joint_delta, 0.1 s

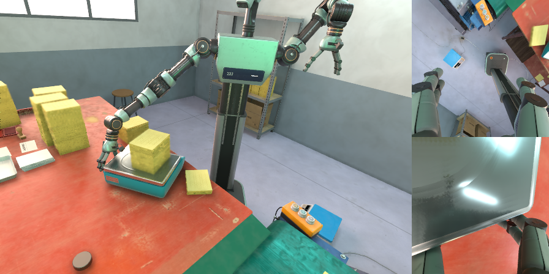R joints 19 44 36 56 -49 -24, 471 -675 841, 36 -8 -93, 88 -31 37, 60, tips 0 -39 146, 12 39 147, -12 37 147. L joints 19 145 126 -33 79 -70, 314 323 1395, 0 0 -100, 0 -100 0, 126, tips 0 75 145, 12 -74 147, -12 -74 147. Torso joints 856. Camera 1373 -211 1591, -87 2 -50, -2 100 9

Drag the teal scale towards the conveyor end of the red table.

R487490534482495522501t500499500i500497500m500500500 L501489499492505505500
